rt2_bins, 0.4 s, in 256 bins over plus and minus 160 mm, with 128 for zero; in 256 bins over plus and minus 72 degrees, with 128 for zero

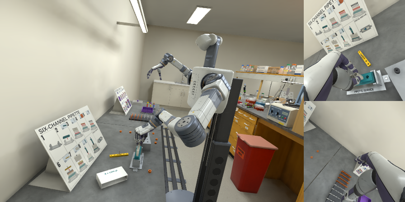R 376 -409 462, 0 0 -100, 100 0 0, 96, tips 15 -12 123, 21 106 124, 4 106 125, -13 107 122, -28 104 102. L 444 158 105, 7 -2 -100, -97 -22 -6, 2, tips 15 -34 124, 16 -57 126, 7 -45 65, -10 -42 57, -22 -41 52. Base. Camera 434 1026 565, -4 -98 -22, -99 2 12

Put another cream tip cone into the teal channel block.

0 128 128 128 128 128 128 0 128 128 128 128 128 128 128 128 128 128 128 128 128 128 128 128 128 126 128 128 128 255 128 130 129 128 127 128 128 128 128 128 128 128 128 128 128 128 128 128
